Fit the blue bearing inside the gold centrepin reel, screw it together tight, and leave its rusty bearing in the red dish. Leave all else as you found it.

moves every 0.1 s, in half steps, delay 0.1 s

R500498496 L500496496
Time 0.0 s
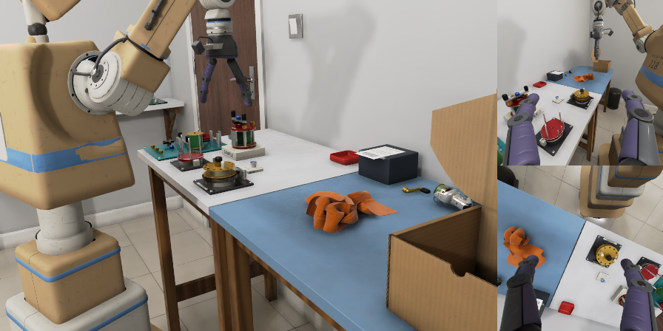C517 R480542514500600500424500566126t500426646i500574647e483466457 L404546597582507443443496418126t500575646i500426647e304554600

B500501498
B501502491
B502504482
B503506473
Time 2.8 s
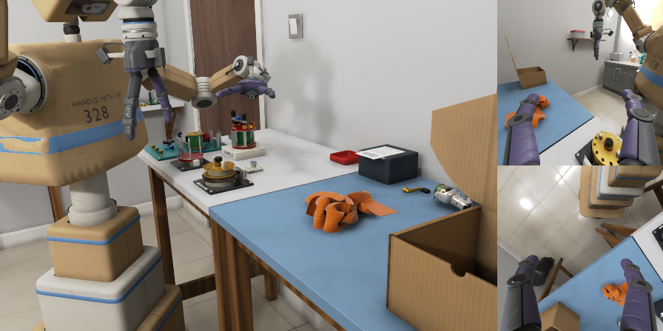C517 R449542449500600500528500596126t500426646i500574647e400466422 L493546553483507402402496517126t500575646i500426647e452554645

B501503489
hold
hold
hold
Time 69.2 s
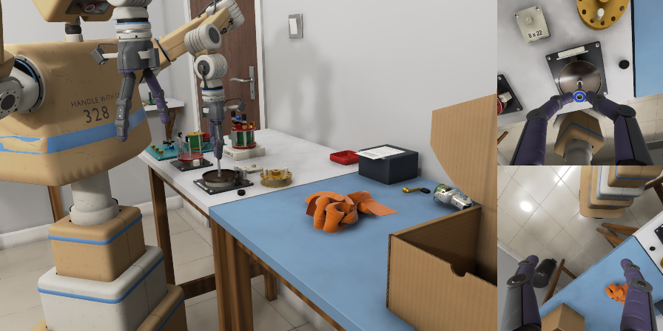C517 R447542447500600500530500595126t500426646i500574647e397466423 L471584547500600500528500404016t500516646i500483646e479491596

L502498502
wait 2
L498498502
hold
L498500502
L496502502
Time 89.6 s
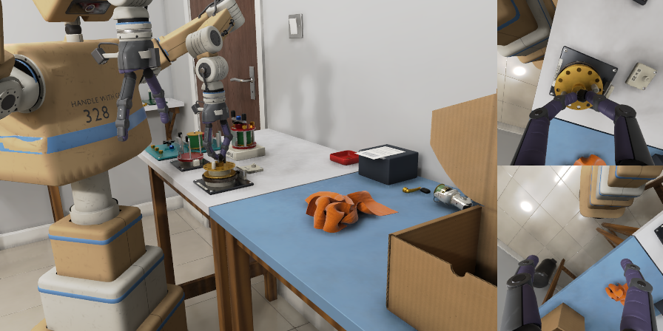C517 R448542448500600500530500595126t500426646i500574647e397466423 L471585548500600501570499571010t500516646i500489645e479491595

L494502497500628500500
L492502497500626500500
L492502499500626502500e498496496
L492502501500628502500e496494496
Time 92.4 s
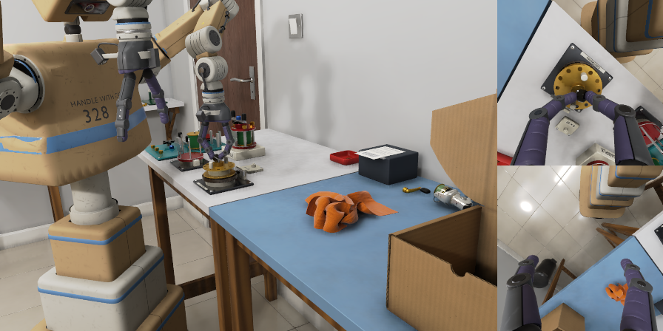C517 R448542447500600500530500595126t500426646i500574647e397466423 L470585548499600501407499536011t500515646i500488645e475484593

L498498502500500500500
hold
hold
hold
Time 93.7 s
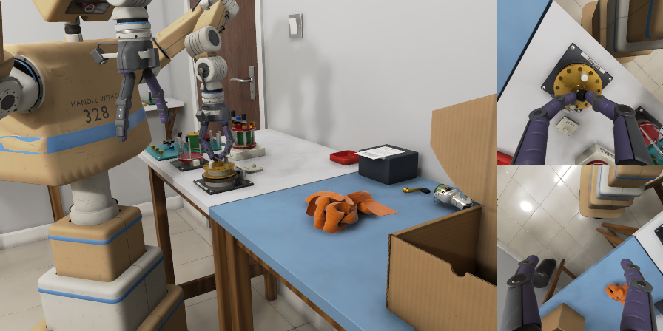C517 R447542447500600500530500595126t500426646i500574647e397466423 L470585548500600501406499535011t500516646i500488645e475484593

L502492500500464500500t500505500i500493501
L500490502500440500500t500505499i500493501
L498492502500412500500t500504499i500495501
L496496502500394498500t500502500e502504500
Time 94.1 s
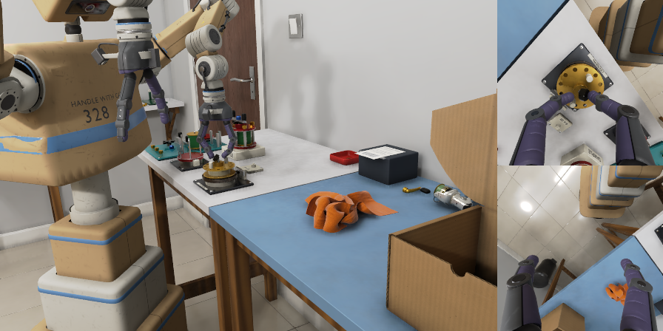C517 R448542447500600500530500595126t500426646i500574647e397466423 L471584548500600500401500511022t500521646i500482646e475484594

L496498500500386498500t500500501i500498501
L498498500500384500500
L498496502500382500500t500499500e506506503
L498496502500380500500
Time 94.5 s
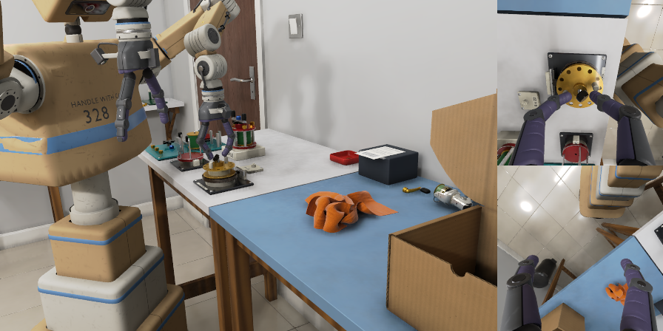C517 R447542447500600500530500595126t500426646i500574647e397466423 L471584547500600500421500438027t500523646i500479646e476486594

L498498502500382500500
L498500502500382500500e504508502
L498498500500380498500
L498496500500380498500
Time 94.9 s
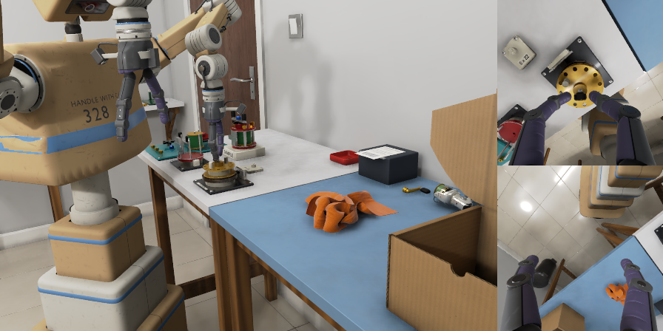C517 R448542447500600500530500595126t500426646i500574647e397466423 L471584548500600500493500400027t500522646i500479647e477487595

L498498500500382500500
L500498502500382500500e504506502
L498498502500380500500
L498498502500380500500
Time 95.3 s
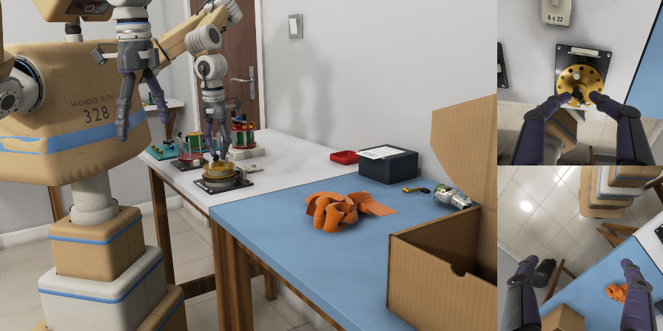C517 R448542447500600500530500595126t500426646i500574647e397466423 L471584548500600500570500428027t500522646i500479647e477488595

L498498502500382500500e504506500
L498498500500382500500
L498498500500382500500
L498498500500380500500
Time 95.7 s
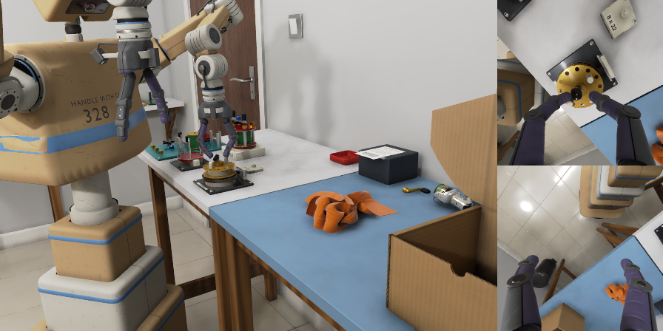C517 R448542447500600500530500595126t500426646i500574647e397466423 L471584548500600500600500504027t500522646i500479647e478489595

L498498502500384500500e502504500
L498498502500384500500
L498498502500382500500
L498498502500380500500
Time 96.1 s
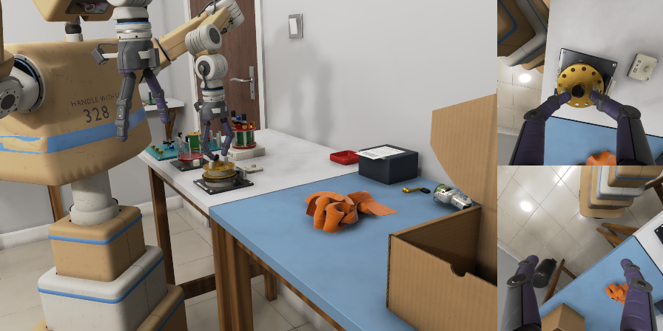C517 R448542447500600500530500595126t500426646i500574647e397466423 L471584548500600500564500577027t500522646i500479647e479491596

L498498502500380500500e502504500
L498498500500382500500
L498502500500402500500
L498506502500422500500
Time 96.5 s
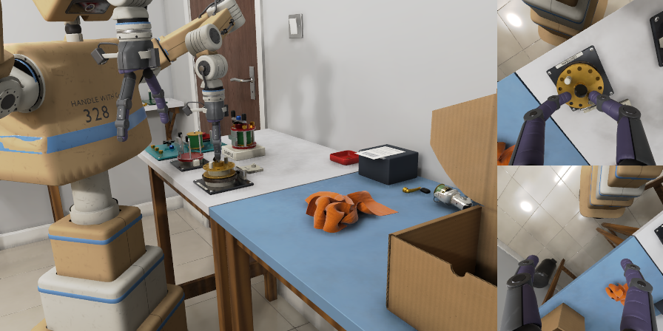C517 R448542447500600500530500595126t500426646i500574647e397466423 L471584548500600500486500599027t500522646i500479647e479492596

L498508502500450500500
L498508502500474500500
hold
hold
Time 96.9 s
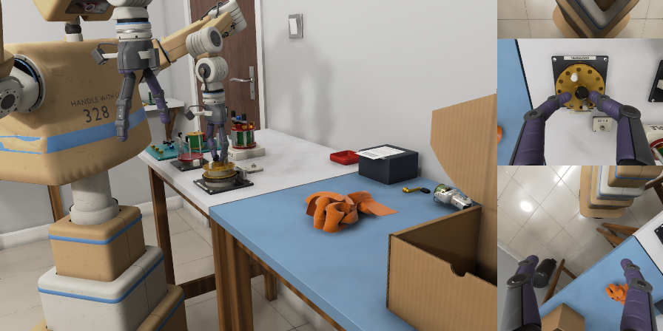C517 R448542447500600500530500595126t500426646i500574647e397466423 L471586548500600500448500586027t500522646i500479647e480494596

L498498500
hold
Lt500495500i500505500
L498498502
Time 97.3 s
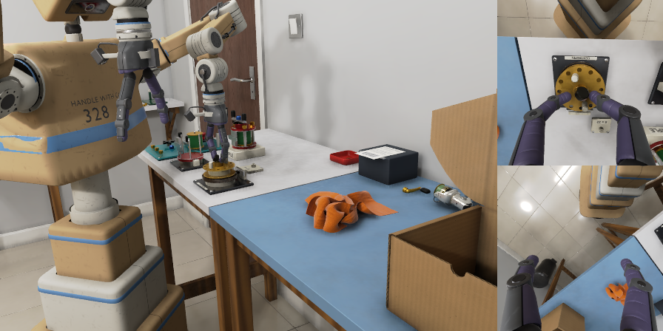C517 R447542447500600500530500595126t500426646i500574647e397466423 L471586547500600500447500585027t500522646i500479647e481495596

L498498502500504498500t500495500i500505500
L498498502500506498500t500495500i500505500
L498496502500510500500t500495500i500505500
L498496502500518500500t500495500i500505500
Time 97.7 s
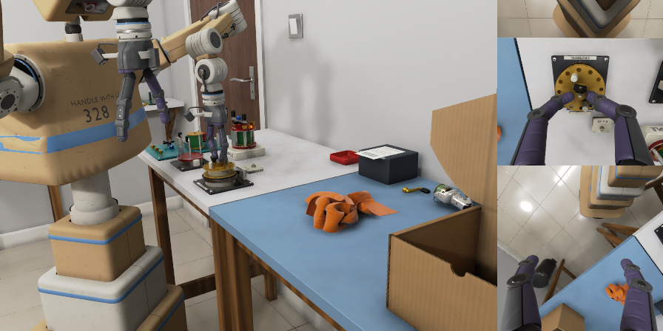C517 R448542447500600500530500595126t500426646i500574647e397466423 L471586548500600500449500586015t500516646i500484647e481494595

L498498500500530500500t500495500i500505500
L498498500500564500500t500495500i500505500e496494498
L498498502500596500500t500495500i500505500
L498498502500612500500t500501500i500506500
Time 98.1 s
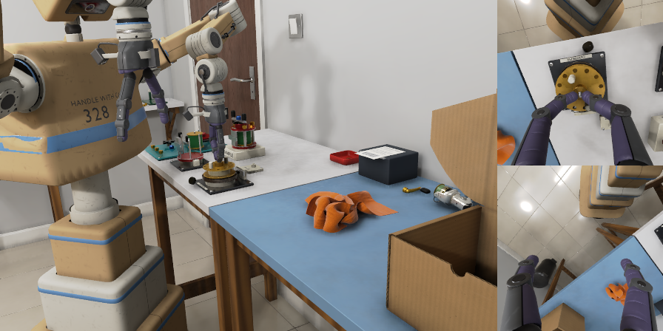C517 R448542447500600500530500595126t500426646i500574647e397466423 L471586548500600500473500596004t500510646i500490647e480494595

L498498500500616500500t500496498i500507497e498494498
L498498500500620500500t500487493i500519489
L498498502500620500500t500478488i500529481
L498500502500620500500t500477487i500529481e498494498
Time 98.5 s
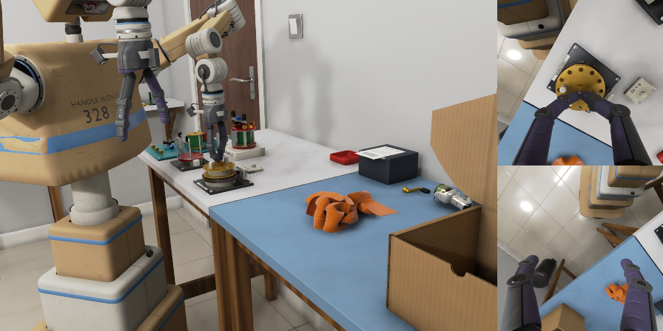C517 R448542447500600500530500595126t500426646i500574647e397466423 L471586547500600500550500586000t500509646i500493646e480492595

L498504502500618500500t500486493i500522487
L500504502500616500500i500522488
L500504502500620500500t500501503i500496503
L498504502500618500500i500496502e497496494
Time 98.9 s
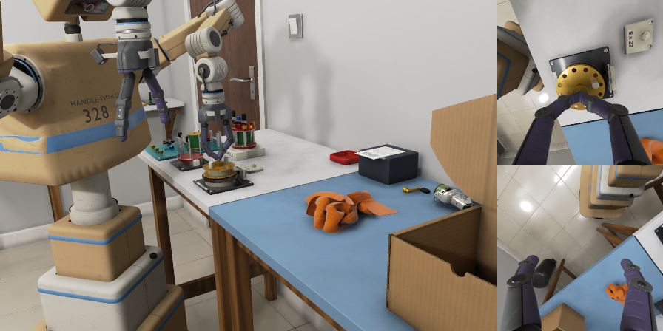C517 R447542447500600500530500595126t500426646i500574647e397466423 L471586548500600500598500520000t500504643i500495645e479491595

L498504502500616500500t500502501i500502500
L498504502500618500500t500500499i500507497
L496504504500618500500
L498504502500620498500i500506498e497494492
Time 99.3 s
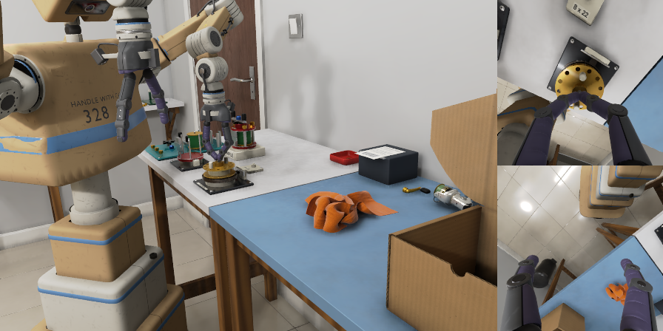C517 R447542447500600500530500595126t500426646i500574647e397466423 L471586547500600500581500441000t500506645i500493646e478490595

L500504502500616498500t500498499i500504499
L500502502500618500500
L500504502500618500500
L500504500500618500500e498496496
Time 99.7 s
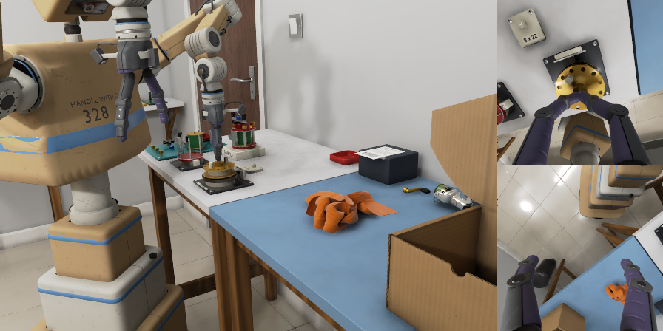C517 R447542447500600500530500595126t500426646i500574647e397466423 L471586548500600500510500400000t500505644i500495645e477488594

L498504500500618500500
L498504500500620500500
L498504500500620500500e498496496
L498504500500618500500
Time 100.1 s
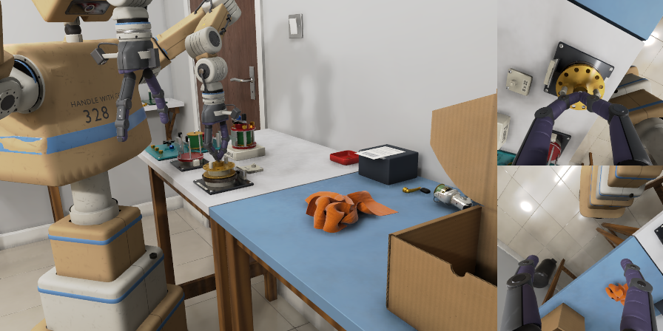C517 R447542447500600500530500595126t500426646i500574647e397466423 L471586548500600500433500426000t500505644i500495645e477487594

L496504502500618500500i500505498
L496504502500608500500
L496504502500598502500e499498494
L496504502500570502500
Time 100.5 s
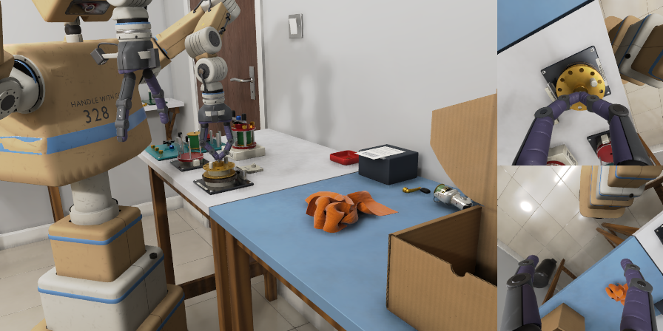C517 R447542447500600500530500595126t500426646i500574647e397466423 L471586547501600500400501498000t500505644i500495645e476486593

L498504504500546500500
L498504504500524500500
hold
hold
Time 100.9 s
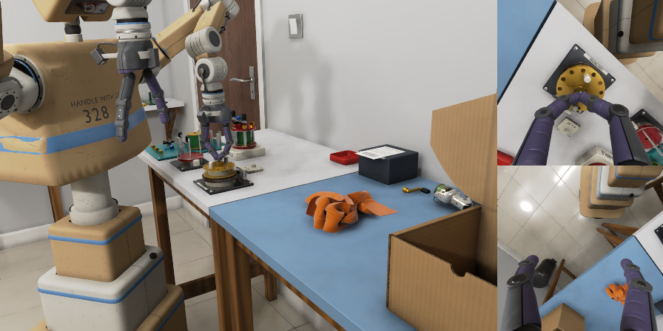C517 R447542447500600500530500595126t500426646i500574647e397466423 L471586547500600500406501535000t500505644i500495645e475485593

L498494504t500499500
L498480504t500505501i500498500
L496458504500490500500t500516502i500485502
L496440502500478500500t500523502i500476502
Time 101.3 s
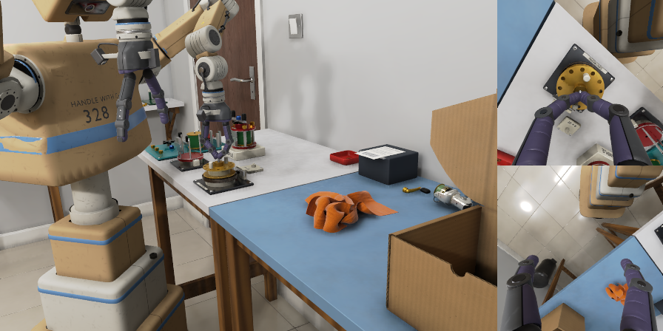C517 R448542447500600500530500595126t500426646i500574647e397466423 L471584548500600500407500536000t500507645i500495645e475484594

L494446501500446500500t500519501i500478501
L492466503500414500500t500511500i500486500e487484509
L490482503500396500500
L492486503500394500500
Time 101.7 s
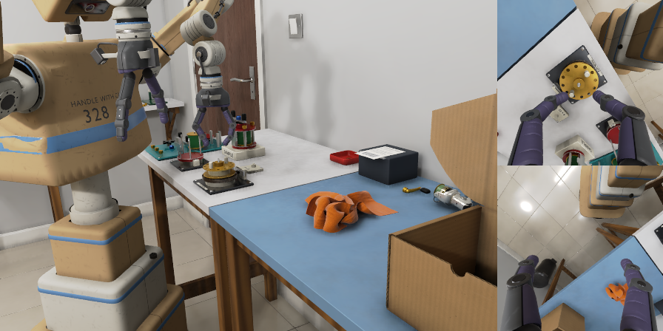C517 R447542447500600500530500595126t500426646i500574647e397466423 L470575548500600500400500500040t500529646i500472647e471479597

L490488503500394500500
L489490505500396500500
L492490503500406500500e498498502
L494492503500422500500e496496500
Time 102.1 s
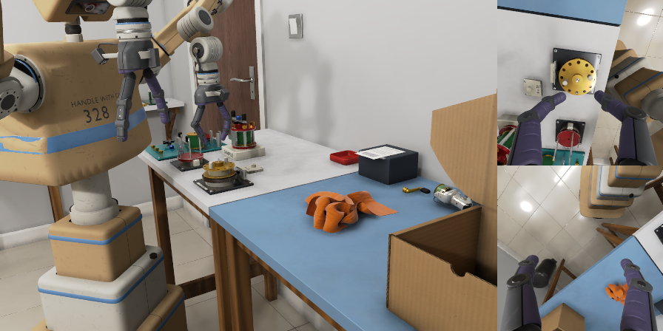C517 R448542447500600500530500595126t500426646i500574647e397466423 L468573548501600500427500432044t500530646i500470647e471479598

L494494501500444500500
L494496501500466500500
L496496502500482500500
hold
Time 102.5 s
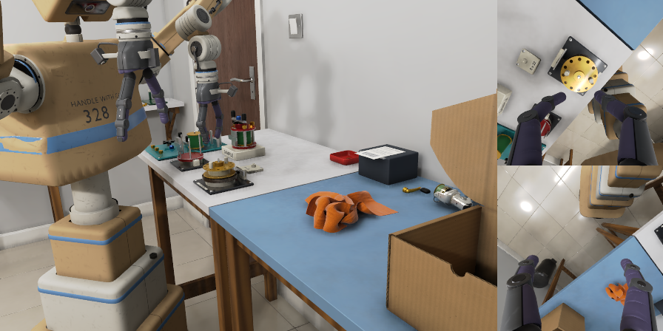C517 R447542447500600500530500595126t500426646i500574647e397466423 L468572549501600500461500408044t500530646i500470647e470478599

hold
hold
hold
B499498500
B497496500
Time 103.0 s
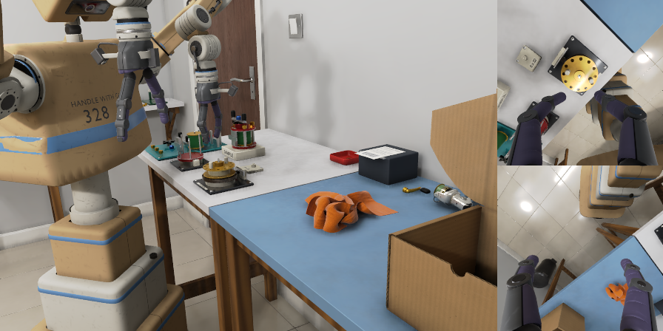C517 R447542447500600500530500595126t500426646i500574647e397466423 L467571549500600500464500407044t500530646i500470647e470478599

B496494500
B495493500
L498498500 B494492500
B492490500
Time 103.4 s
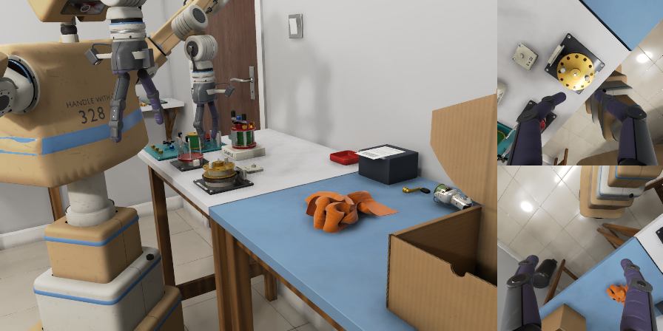C517 R445542446500600500530500595126t500426646i500574647e394466421 L465571547501600500464500407044t500530646i500470647e468478597

B491489500
B491488500
B491487500
B490486500
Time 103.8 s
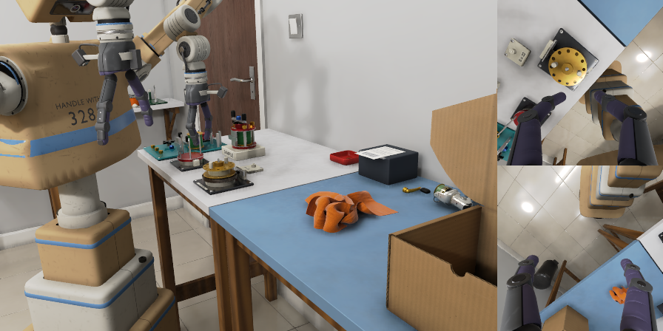C517 R440542442500600500530500595126t500426646i500574647e390466418 L460571543501600500464500407044t500530646i500470647e464478594

B490486500
B490487500
B491488501
B491488501
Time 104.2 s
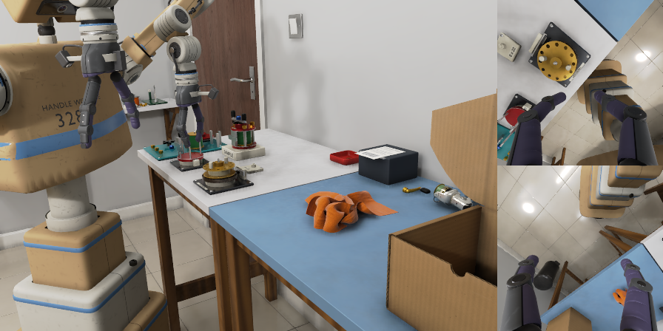C517 R435542438500600500530500595126t500426646i500574647e384466414 L455572539500600500464500407044t500530646i500470647e458478590

B492489500
B493490500
B494492500
B495494500
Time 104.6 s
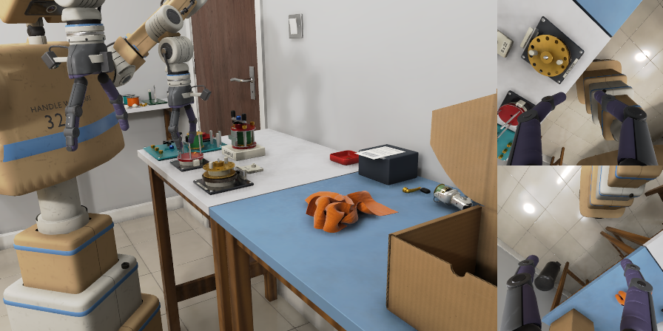C517 R430542435500600500530500595126t500426646i500574647e380466411 L450571536501600500464500407044t500530646i500470647e453478587

B496496500
hold
hold
hold
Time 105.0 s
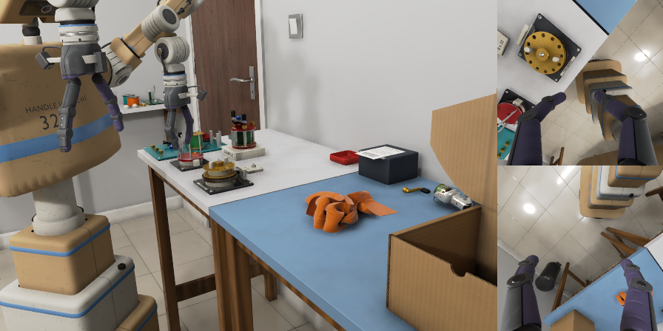C517 R429542434500600500530500595126t500426646i500574647e378466410 L449571535501600500464500407044t500530646i500470647e451478585

Lt500502500i500498500
Lt500518502i500483502
Lt500544497i500457498
Lt500558487i500439487
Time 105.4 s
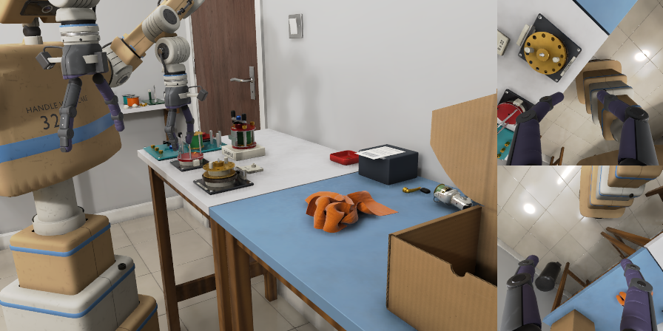C517 R429542434500600500530500595126t500426646i500574647e378466410 L449572535500600500464500407063t500541648i500461648e451478585

Lt500552479i500444480
hold
Lt500514489
Lt500508493
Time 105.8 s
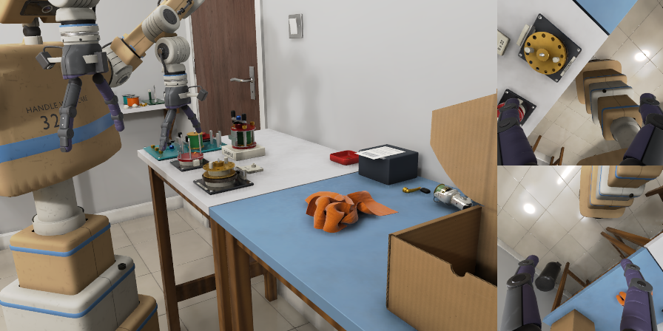C517 R429542434500600500530500595126t500426646i500574647e378466410 L449572535500600500464500407126t500596632i500400631e451478586

hold
Lt500500498
L494500499t500499500
L487506493500498500500
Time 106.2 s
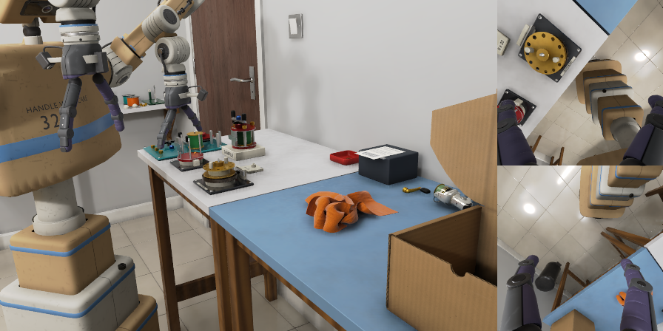C517 R429542434500600500530500595126t500426646i500574647e378466410 L449572535500600500464500407126t500601626i500398629e451478586

L473514483500496502500
L455528469502494502500
L436542456502494504500
L421554444501492506500
